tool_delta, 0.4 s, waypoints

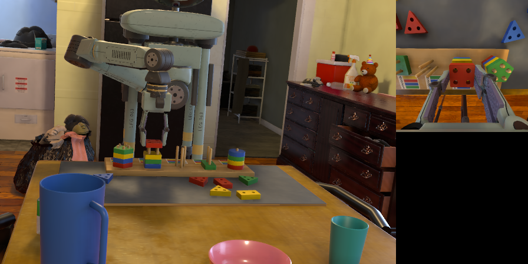R -110 338 1481, -1 100 0, -98 -1 -22, 50. Base. Camera 451, 2 20 98, 100 -8 0

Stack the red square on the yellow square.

R500500521501500499491
